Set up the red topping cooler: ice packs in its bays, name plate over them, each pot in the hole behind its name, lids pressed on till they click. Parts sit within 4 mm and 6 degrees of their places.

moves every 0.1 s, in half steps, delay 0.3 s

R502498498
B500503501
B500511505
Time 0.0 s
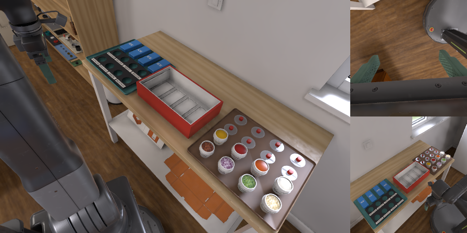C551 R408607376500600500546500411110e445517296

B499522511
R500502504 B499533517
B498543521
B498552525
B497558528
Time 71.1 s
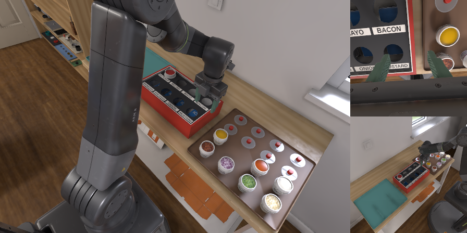C551 R543640371500600501569500428068e489523323

R549506399
R551506399
R551506399498500500500
R551506399
R551506401500500500500
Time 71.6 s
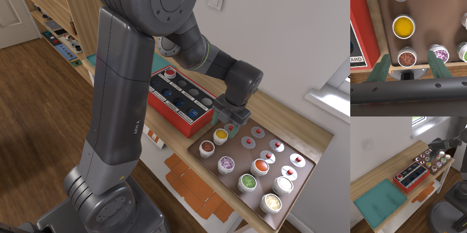C551 R557642344500600501569500428068e495522313

R551508401
R549514401
R545522409
R531532438
R516536470498500500500
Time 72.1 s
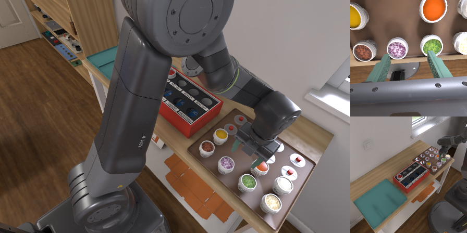C551 R570645317500600501569501428068e504523305

R506522490
hold
R498498500
hold
hold
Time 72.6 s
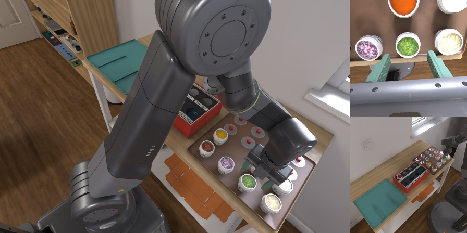C551 R575652308499600501569501428068e511526303

hold
R498498502
R496500504
hold
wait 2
R500510500
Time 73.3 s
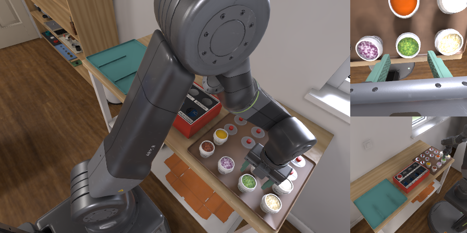C551 R575652309500600500569501428068e511526304

R500526502
R500544502
R500552502
R500542502
R498526502
R496512500
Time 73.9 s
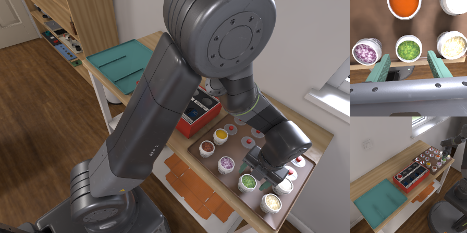C551 R575659309499600500569501428068e517530306

hold
hold
R498498500498500498478
hold
R498498500500500500500
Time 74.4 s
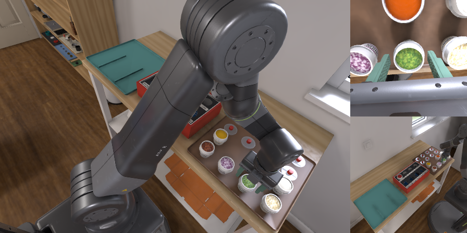C551 R575664309500600500569501428068e519532307

hold
R498500500
hold
hold
R498500500500500500490
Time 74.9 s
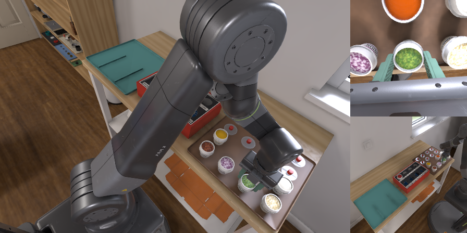C551 R575664309500600500569500428052e519532307

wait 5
R498480500
R498458502
R492432510
R484418526
R473428552
R461450576
R455470591
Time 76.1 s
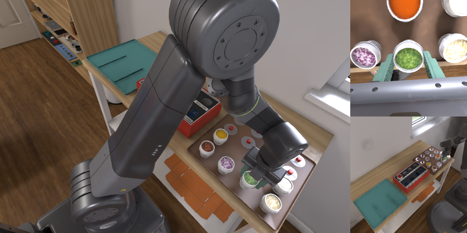C551 R575654311500600500569500428052e510526305

R453480595
R453486597
R453486597
R453488595
R453488595
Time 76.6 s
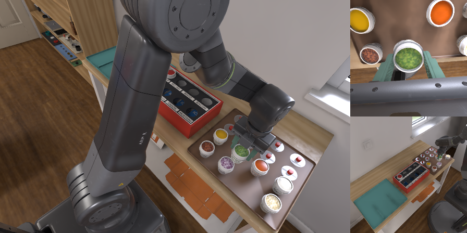C551 R564643333500600499569499428052e498523311

R453488597
R453488597
R455488595
R455488595
R453488595
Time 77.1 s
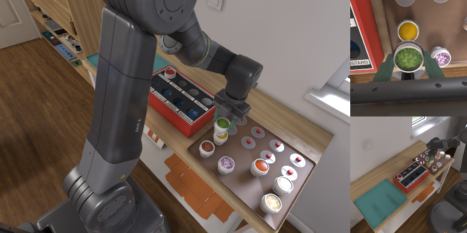C551 R552640359500600499569499428052e492523320

R453488595
R453488595
R455488595
R455488593
R453488593
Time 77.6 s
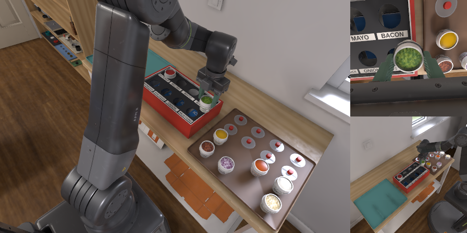C551 R540637385500600499569500428052e488526330

R453488595
R453490593
R455496593
R459504586
R473520558
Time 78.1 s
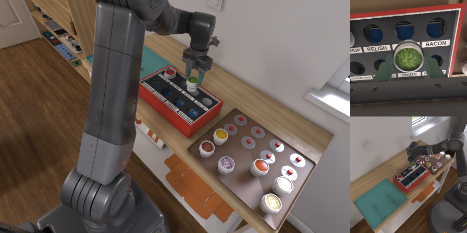C551 R527634411500600499569500428052e484532343

R486528526
R496518504
hold
R500498496
hold
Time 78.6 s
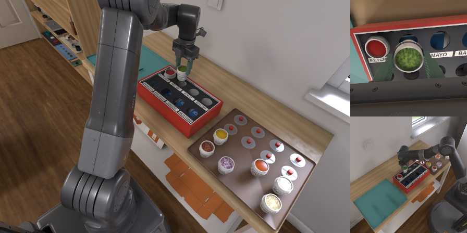C551 R520639427500600499569500428052e482538353

hold
hold
R500498496
R502498494
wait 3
R500516498
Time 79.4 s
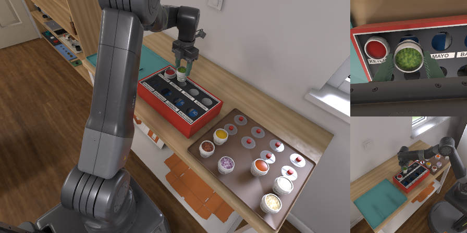C551 R520639426500600500569500428052e482538353

R500536496
R500552496
R500554498
R500546496
R500530496500500498510
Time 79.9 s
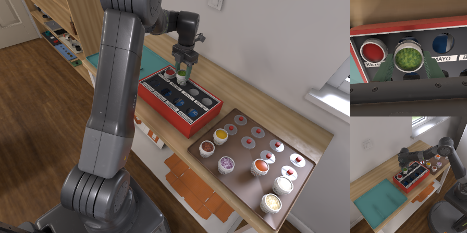C551 R520646426500600500569500428052e483540355

R500514496502500498508
R498504498
hold
hold
hold
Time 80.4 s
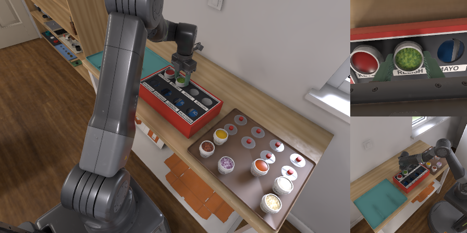C551 R520654426500600500569500428062e483543358

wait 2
R500478496
R502454496
R510428486
R520418470500500502508
R539436444
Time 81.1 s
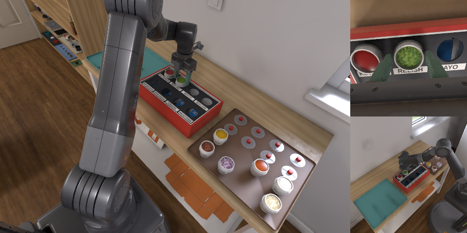C551 R520649426501600500569500428060e483541356

R555466421
R563490409
R565500409
R565504409
R565504409
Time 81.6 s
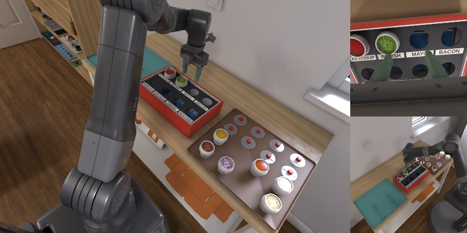C551 R531636411500600501569501428068e486532343

R565504407
R565506407
R563506409
R563506409
R563506409
